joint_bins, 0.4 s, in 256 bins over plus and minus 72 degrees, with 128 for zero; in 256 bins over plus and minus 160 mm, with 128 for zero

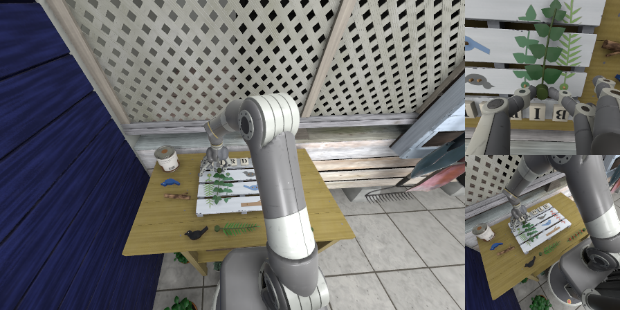R joints -14 33 8 99 -21 57 -81, 586 196 125, 0 0 -100, -1 100 0, 19, tips 0 -23 176, 30 102 173, 0 19 178, -30 101 173. Torso joints 902. Base. Camera 21 152 811, 70 -4 -71, -6 -100 0

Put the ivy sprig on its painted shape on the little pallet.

136 132 127 126 129 125 120 7 128 128 128 128 128 128 128 128 128 128 128 128 128 128 128 128
